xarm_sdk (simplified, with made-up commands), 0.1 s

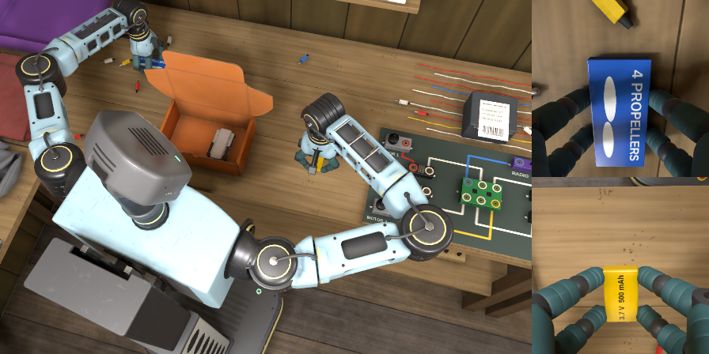R 394 -201 125, 0 -1 -100, -17 99 -1, 23, tips 18 -19 130, 19 20 131, -19 21 130, -19 -18 131. L 551 402 15, 0 0 -100, 98 18 0, 42, tips 19 29 131, 19 -30 131, -19 -30 131, -19 29 131. Base. Camera -105 -334 1181, 35 20 -91, 42 -91 -4
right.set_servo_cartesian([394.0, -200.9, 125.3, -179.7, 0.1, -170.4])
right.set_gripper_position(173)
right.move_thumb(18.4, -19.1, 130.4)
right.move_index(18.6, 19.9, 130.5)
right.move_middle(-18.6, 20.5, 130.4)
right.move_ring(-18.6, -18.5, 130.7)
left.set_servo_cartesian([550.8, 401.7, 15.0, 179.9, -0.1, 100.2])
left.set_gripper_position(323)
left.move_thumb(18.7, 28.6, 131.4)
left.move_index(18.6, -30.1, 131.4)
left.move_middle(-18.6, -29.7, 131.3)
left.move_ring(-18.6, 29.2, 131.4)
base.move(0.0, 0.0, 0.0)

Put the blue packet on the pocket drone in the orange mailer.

right.set_servo_cartesian([394.3, -200.8, 125.3, -179.7, 0.1, -170.4])
right.set_gripper_position(63)
right.move_thumb(18.4, -9.8, 127.6)
right.move_index(18.6, 3.8, 124.9)
right.move_middle(-18.6, 5.9, 125.2)
right.move_ring(-18.6, -3.1, 125.1)
left.set_servo_cartesian([550.9, 401.5, 14.6, 180.0, 0.0, 100.2])
left.set_gripper_position(187)
left.move_thumb(18.7, 18.1, 128.4)
left.move_index(18.6, -13.4, 127.0)
left.move_middle(-18.6, -13.0, 126.9)
left.move_ring(-18.6, 13.2, 126.9)
base.move(-0.1, -0.2, 0.0)
